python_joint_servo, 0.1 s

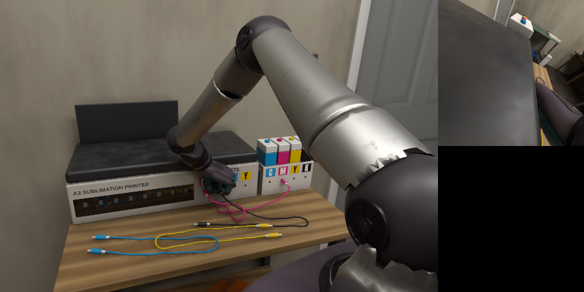R joints 10 66 19 71 118 -68 -30, 633 -112 840, 17 -6 -98, -34 -94 0, 0, tips 12 37 105, 19 56 108, 7 45 63, -10 42 56, -22 41 51. Torso joints 725. Base. Camera -62 277 1296, 82 -45 -35, -48 -88 2
arm.servo_j([0.167, 1.158, 0.324, 1.232, 2.059, -1.185, -0.527])
arm.gripper.move(0.000)
arm.move_thumb(0.012, 0.037, 0.105)
arm.move_index(0.019, 0.056, 0.108)
arm.move_middle(0.007, 0.045, 0.063)
arm.move_ring(-0.010, 0.042, 0.056)
arm.move_little(-0.022, 0.041, 0.051)
torso.move(0.725)
base.move(0.000, 0.000, 0.000)

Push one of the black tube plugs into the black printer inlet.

arm.servo_j([0.161, 1.171, 0.328, 1.199, 2.065, -1.199, -0.539])
arm.gripper.move(0.001)
arm.move_thumb(0.019, 0.053, 0.096)
arm.move_index(0.022, 0.039, 0.097)
arm.move_ring(-0.011, 0.042, 0.056)
arm.move_little(-0.021, 0.041, 0.051)
